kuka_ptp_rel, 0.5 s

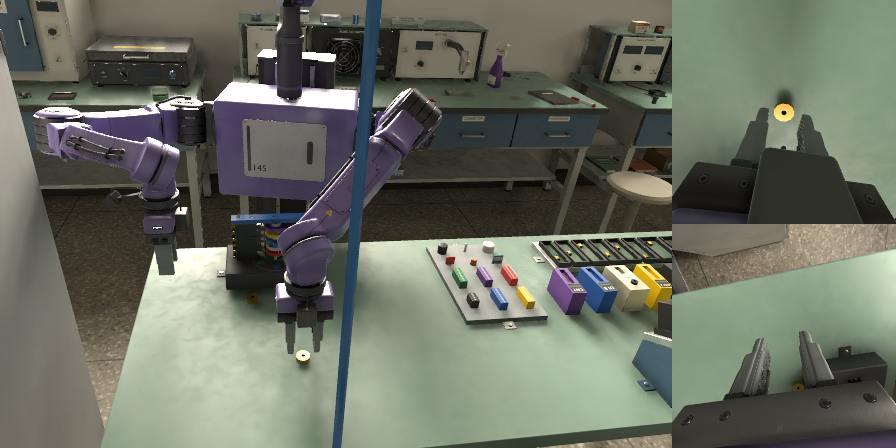R joints 100 52 90 112 59 116 100, 462 -181 112, 0 0 -100, -98 -20 0, 35. L joints 122 8 36 74 -19 -73 69, 582 99 43, -1 0 -100, 21 -98 0, 36. Torso joints 621. Base. Camera 1267 162 698, -86 -2 -51, -6 100 5

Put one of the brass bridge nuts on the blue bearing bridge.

R: PTP_REL {A1 -0.03, A2 -0.07, A3 -0.03, A4 -0.15, A5 0.00, A6 -0.02, A7 -0.07}
L: PTP_REL {A1 -0.41, A2 -0.23, A3 -0.25, A4 -0.31, A5 0.02, A6 0.33, A7 0.02}
